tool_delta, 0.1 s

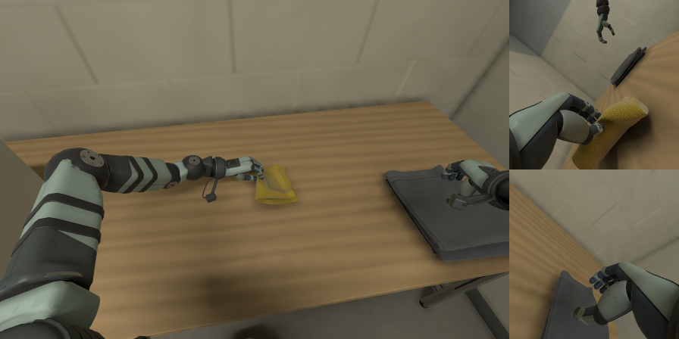R 429 426 319, 7 97 24, 24 -25 94, 45, tips 12 10 105, 18 68 105, 3 68 105, -11 69 102. L 7 585 476, 57 81 15, -78 59 -20, 4, tips 12 -36 102, 19 -52 106, 4 -52 105, -11 -48 103. Base. Head 14 49. Camera 654, 0 75 66, 100 0 0

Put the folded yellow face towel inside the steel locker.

R500500500500500500501t500500500i500500500m500500500r500500500 L500479488500500500496t506470482i498524489m500512495r500503499
